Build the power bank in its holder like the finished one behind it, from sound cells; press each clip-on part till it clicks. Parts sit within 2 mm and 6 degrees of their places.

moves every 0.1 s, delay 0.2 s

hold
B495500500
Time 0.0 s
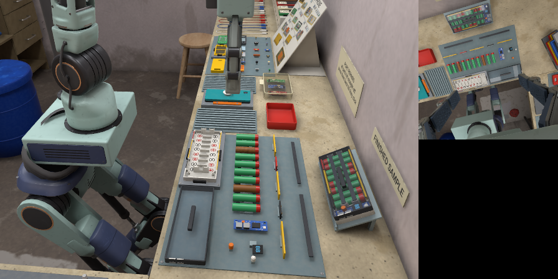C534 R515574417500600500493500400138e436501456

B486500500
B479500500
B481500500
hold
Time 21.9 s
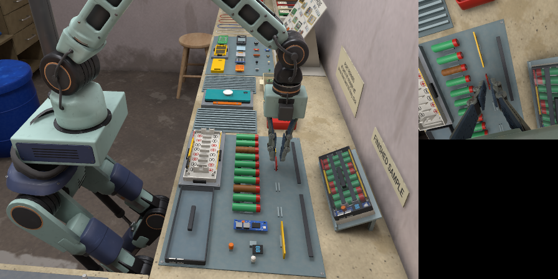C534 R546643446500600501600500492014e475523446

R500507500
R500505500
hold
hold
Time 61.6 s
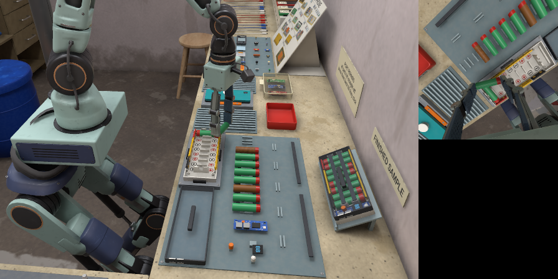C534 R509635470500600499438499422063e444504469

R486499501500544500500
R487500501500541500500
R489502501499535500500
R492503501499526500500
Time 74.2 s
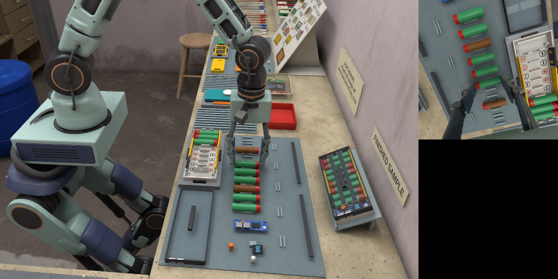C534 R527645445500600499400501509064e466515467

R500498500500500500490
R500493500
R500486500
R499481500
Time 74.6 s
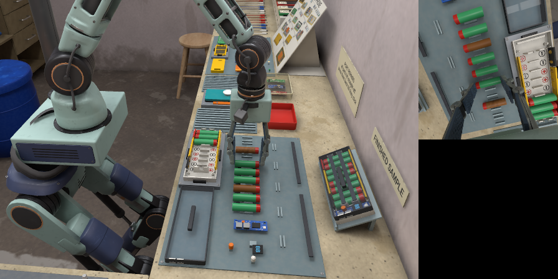C534 R527644445500600499400501509063e466514467

R496480502
R491482505
R483487509
R475494514
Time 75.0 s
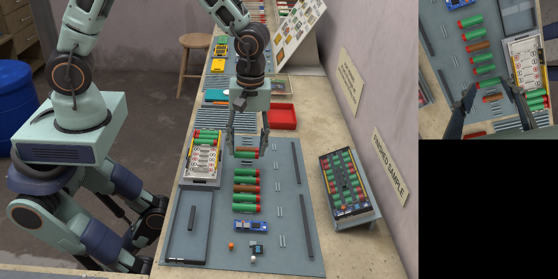C534 R524635446501600499400501509063e459511467

R470499518
R465500520
R465501519
R468502517
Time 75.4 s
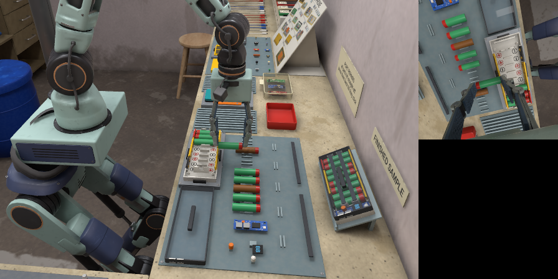C534 R510634454501600499400501509063e447505468

R474503514
R481504511
R489503507
R495502503
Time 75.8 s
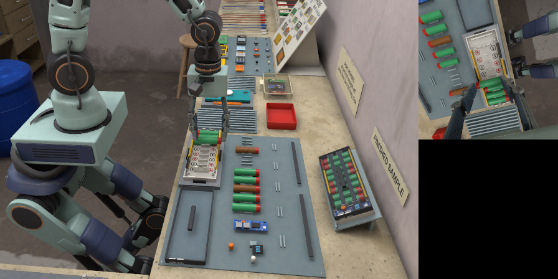C534 R499636460501600499400501509063e438503467

hold
hold
hold
hold
R500504500
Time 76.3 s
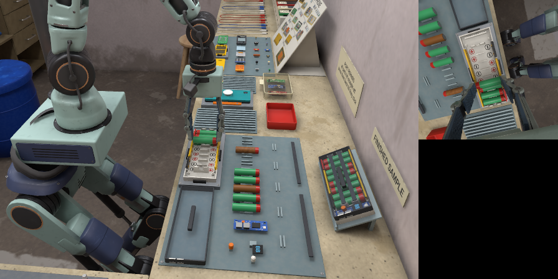C534 R498636460500600499400501509063e438503467

R500508500
R500509500
R500508500
R500506500
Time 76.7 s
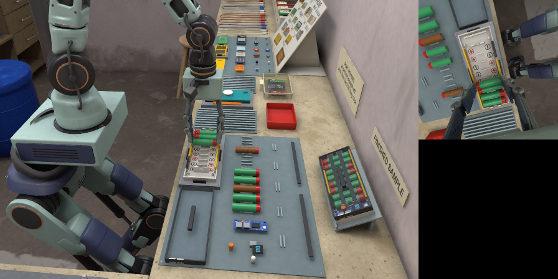C534 R498639460500600499400500509063e440503468

R500503500
R500501500
R500501500
hold
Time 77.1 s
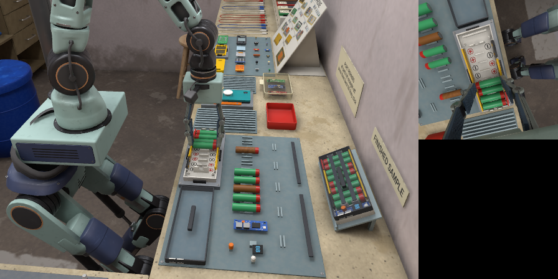C534 R498641460501600499400501509063e442504468

hold
R500500500500500500511
hold
hold
hold
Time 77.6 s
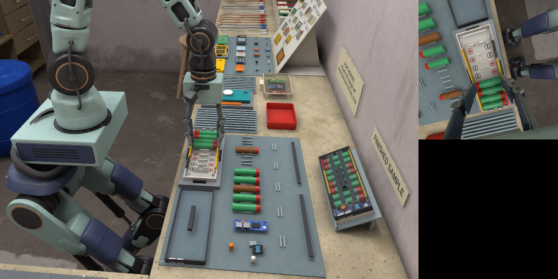C534 R498641460500600499400500509070e442504468

hold
R501496500
R502492499
R505489495
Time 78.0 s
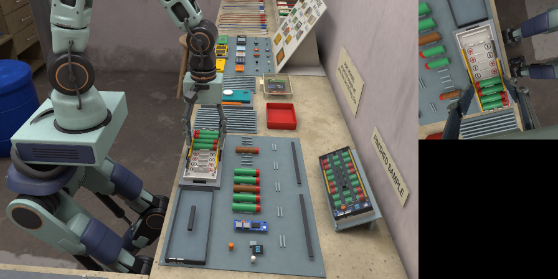C534 R499640460500600499400500509075e441504468

R511488490
R519492484
R526497478
R531500473
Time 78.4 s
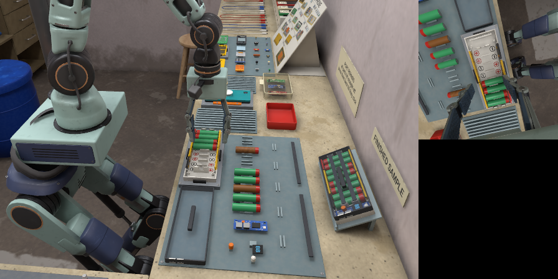C534 R504636456500600499400501509075e442504467

R535502469
R534506471
R530510474
R523512480
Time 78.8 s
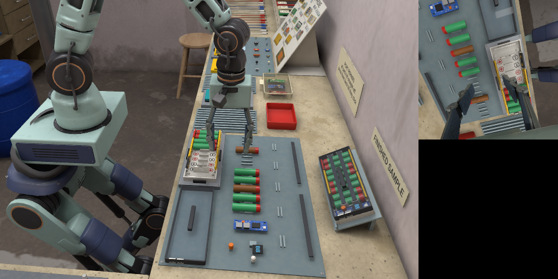C534 R520637442500600500400500509075e456509466

R515511487
R508507493
R503504497
R501502499
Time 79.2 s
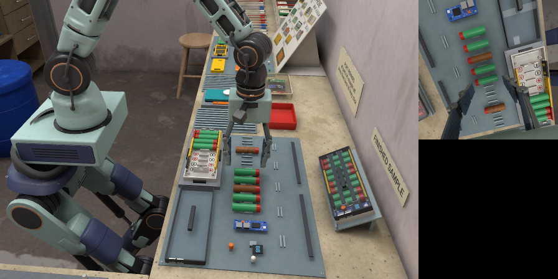C534 R526641437500600500400500509075e465514464

R500501500
hold
hold
R500503500
R500507500
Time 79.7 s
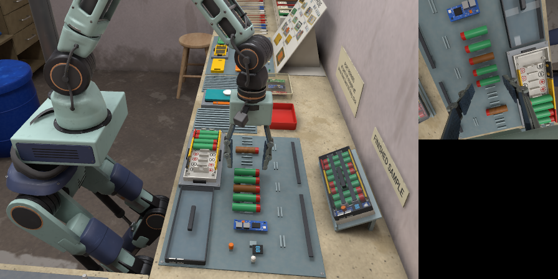C534 R526642437500600499400500509075e465514464

R500508500
R500506500
R500504500
R500502500
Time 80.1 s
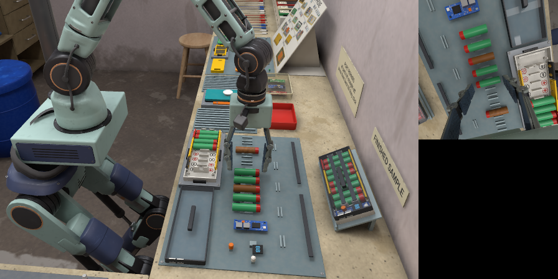C534 R526645437500600499400500509075e467515464

hold
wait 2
R500500500500500500460
R500500500500500500460
R500500500500500500460
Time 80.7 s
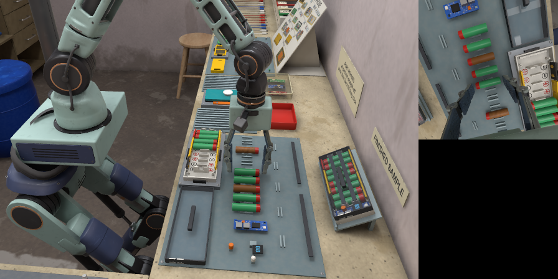C534 R526645437500600499400500509075e467515464

R500500500500500500460
R500500500500500500490
R500500500500500500490
R500498500500500500490
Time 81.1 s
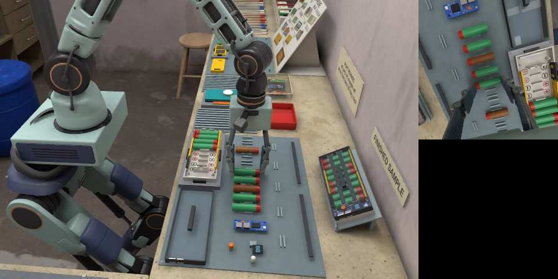C534 R526645437500600499400500509064e467515464

R500493500
R500486500500499500500
R500481500
R499480501500496500500
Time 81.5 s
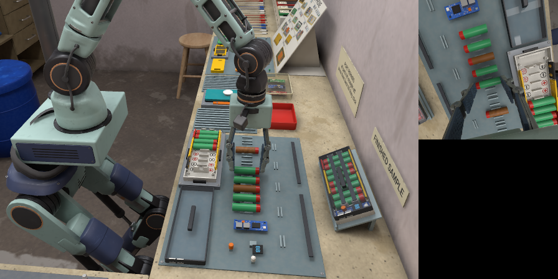C534 R526641437500600499400500509063e465514464

R497482502500491500500
R495488503500484501500
R492495505500476501500
R490499507500468500500
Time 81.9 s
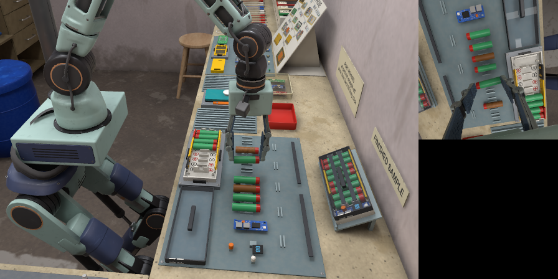C534 R525635438500600499400500494063e460511464

R488499508500461500500
R487500509501457501500
R486500509501455501500
R486500509500454501500
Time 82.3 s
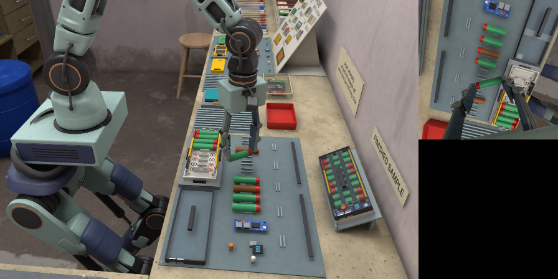C534 R520634441500600500419500442063e455508461

R485500509500453501500
R486500509501453500500
R486500509501453500500
R486500510500453501500
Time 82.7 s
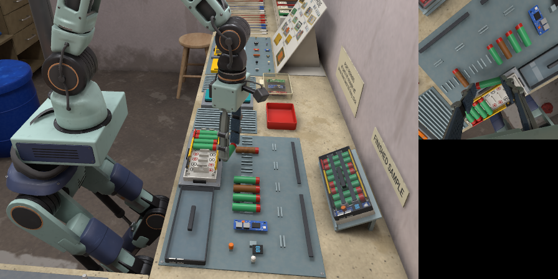C534 R512634445500600500486500401063e449506459

R486500510500453501500
R486500509501453500500
R485500509501453500500
R486499509501455500500
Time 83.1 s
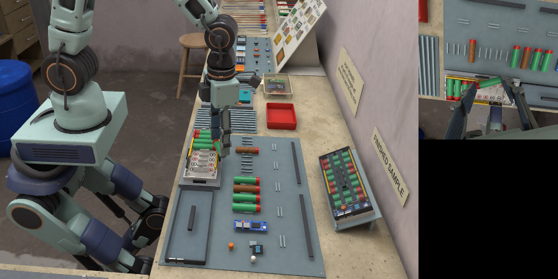C534 R507634449500600500547500412063e444504458

R487500509500456500500
R488501508500459500500
R489502507500465500500
R492502505501473500500
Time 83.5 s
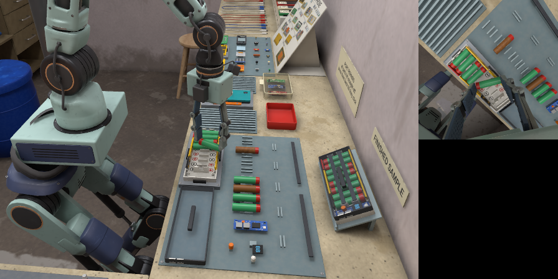C534 R501635453500600500592500460063e439503459

R494504504501481501500
R497504502500489500500
R499502501500495500500
R499501500500498500500
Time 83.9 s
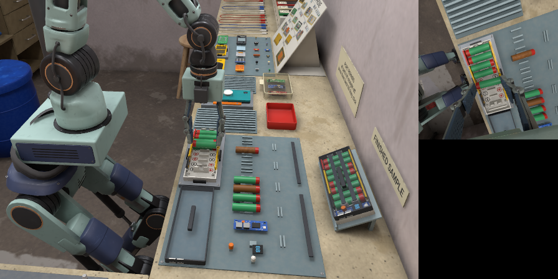C534 R498636455500600501600500490063e438503459

hold
R500500500
hold
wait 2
R500504500
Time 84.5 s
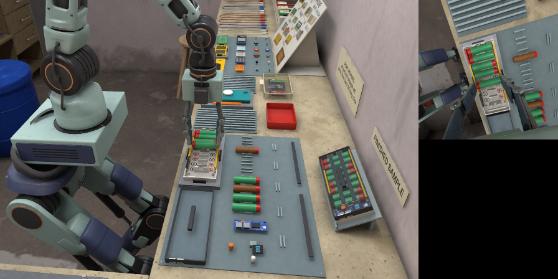C534 R498636455499600501600501491063e438503459

R500507500
R500509500
R500508500
R500506500
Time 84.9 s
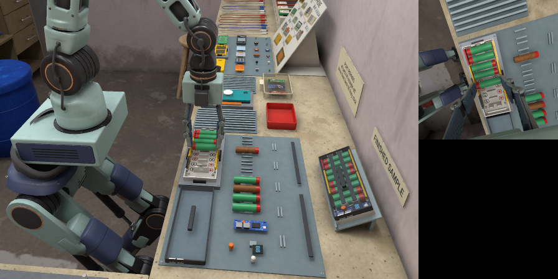C534 R498639455499600501600501491063e440503458

R500503500
R500501500
hold
hold
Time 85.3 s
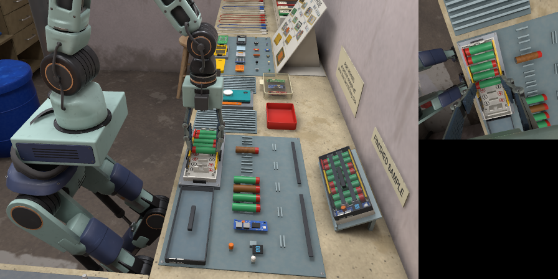C534 R498641455499600501600501491063e442504458

R500500500500500500511
hold
hold
hold
R501498500
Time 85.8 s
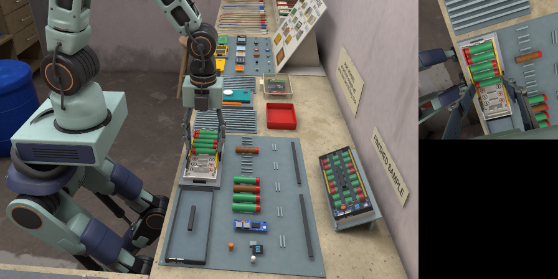C534 R498641455499600501600501491075e442504458

R501494499
R503490497
R507488493
R514491486
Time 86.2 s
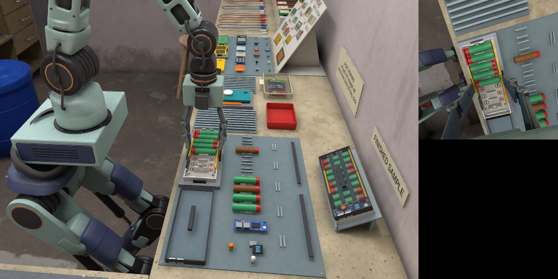C534 R499637454500600501600500491075e440503458

R523495478
R529499472
R533501468
R534504467
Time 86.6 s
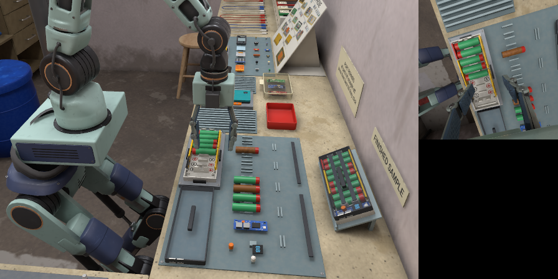C534 R508635445499600501600501491075e446505455

R532508469
R527511475
R519511483
R511509490
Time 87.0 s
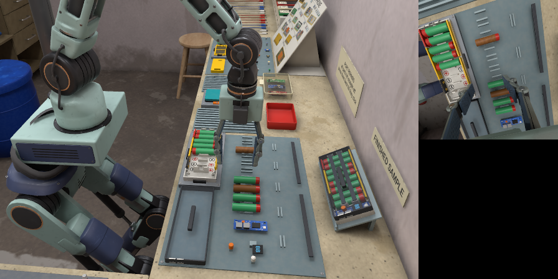C534 R523639431499600501600501491075e458511448

R506506495
R502503498
hold
hold
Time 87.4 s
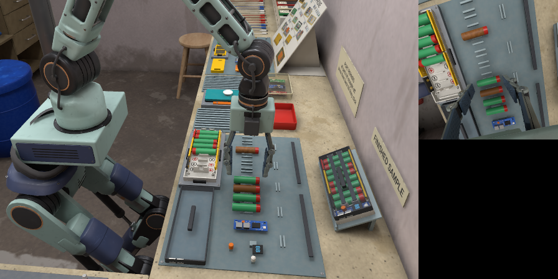C534 R526642429499600501600501491075e462514446

hold
R500504500
R500507500
R500508500e505502502
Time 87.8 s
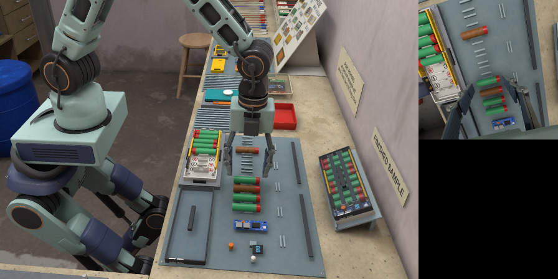C534 R526643429499600501600501491075e462514446

R500507500
hold
R500502500
hold
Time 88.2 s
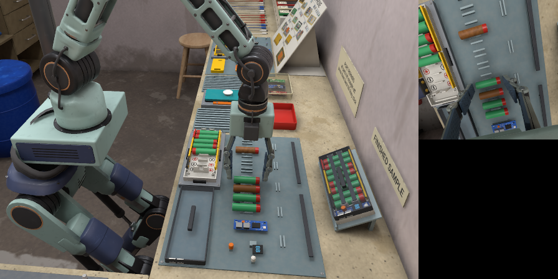C534 R526645429499600501600501491075e464515446

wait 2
R500500499500500500460
R500500499500500500460
R500500500500500500460
R500500500500500500460
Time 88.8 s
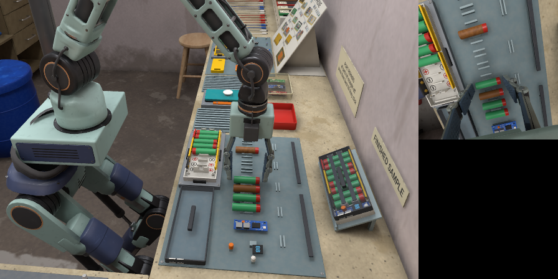C534 R526645429500600501600501491067e464515446

R500500500500500500490
R500500500500500500490
R500497500500500500490
R500493500
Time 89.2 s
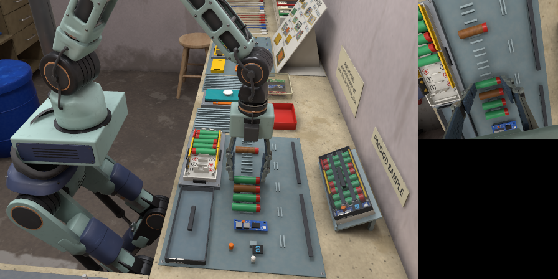C534 R526645429499600501600501491063e464515446

R500487501
R499482501500501500500
R498479501500504500500
R497482502500509500500
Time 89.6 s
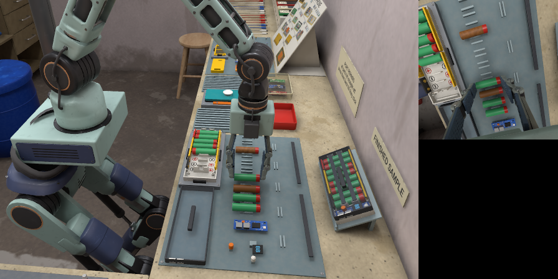C534 R526641429500600501600501491063e461513447

R495488503500517500500
R492495505500525500500
R490498508500533500500
R488500509500539501500
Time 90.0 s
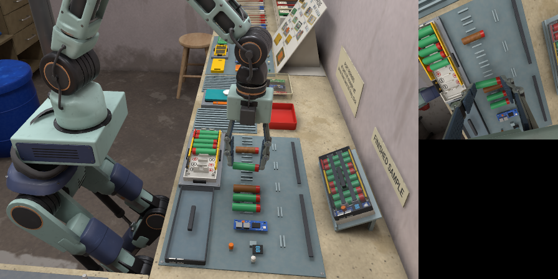C534 R523634431500600501594500466063e457510450

R487500510500544501500
R487500510500545501500
R486500510499546500500
R485500510499546500500
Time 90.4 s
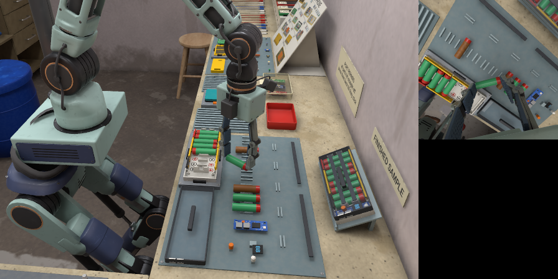C534 R518634434500600501562501421063e453508455

R486499510500546500500
R486500510500547501500
R486500511500546501500
R486500511500546500500
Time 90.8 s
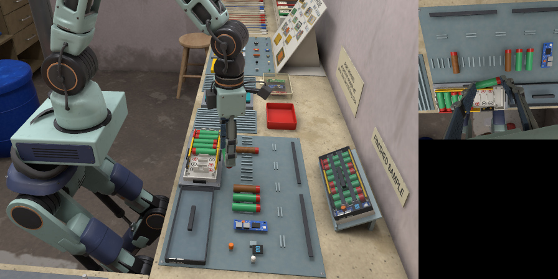C534 R512634439500600500495500400063e449506460

R486500510500547500500
R486500510500547500500
R486500510500546500500
R486499510500545500500
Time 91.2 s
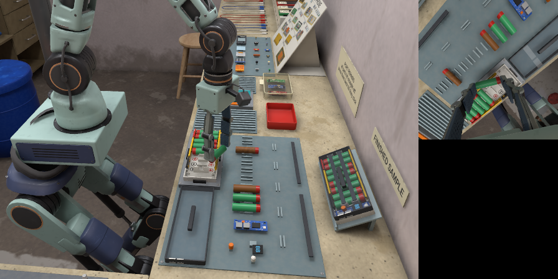C534 R506634443500600500432500427063e444504463

R487501509500541500500
R490502508500535500500
R493503506500527500500
R495503503500518500500
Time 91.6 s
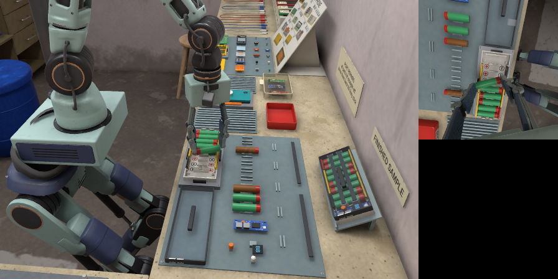C534 R500635447500600500401500483063e439503464

R497503502500510500500
R498502501500505500500
hold
R500500500
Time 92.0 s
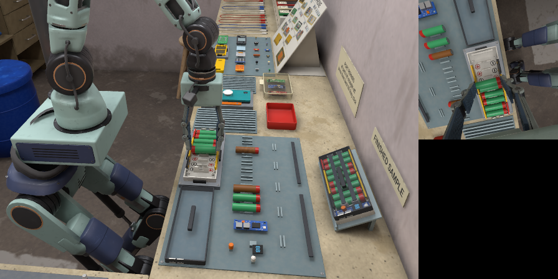C534 R498636449500600500400500508063e439503464

hold
hold
R500504500
R500508501
R500509501
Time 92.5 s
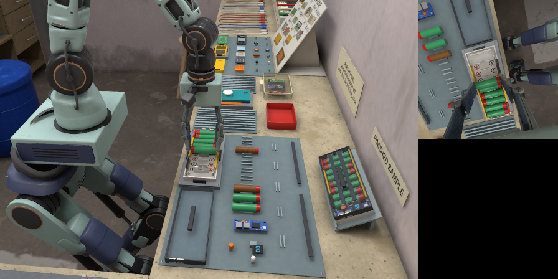C534 R498637449500600500400500509063e439503465

R500508500
R501506500
R500503500
hold
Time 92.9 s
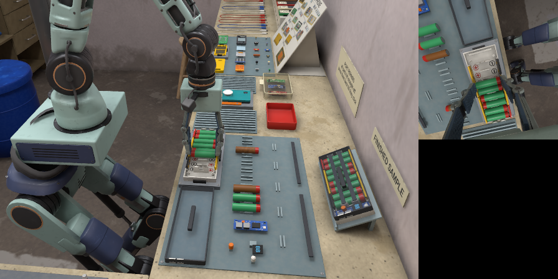C534 R498640449500600500400500508063e443504465

R500501500
hold
R500500500
hold
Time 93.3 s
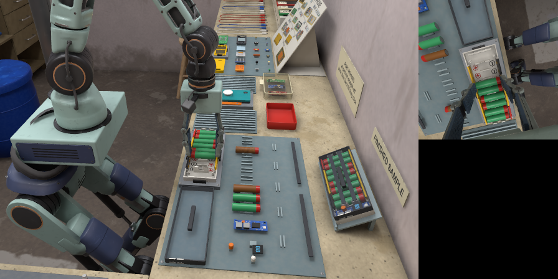C534 R498641449500600500400500508063e443504465

hold
R500500500500501499511
hold
R500500500500500500500
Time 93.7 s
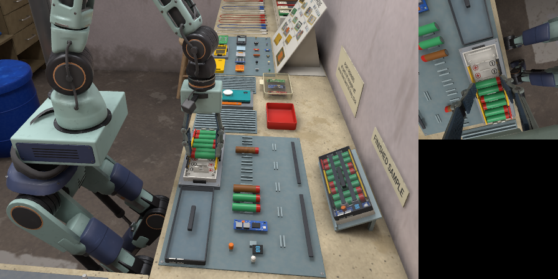C534 R498641449501600500400501509067e443504465

hold
hold
R500498499
R500495499
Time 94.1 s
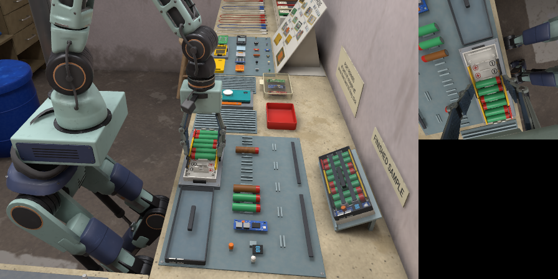C534 R498641449500600500400501509075e443504465

R502493497
R505492493
R511495485
R516498478
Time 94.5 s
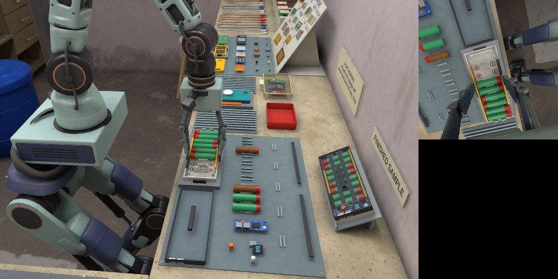C534 R499638447501600500400501509075e441503465

R522500470
R527500463
R529500458
R530501458
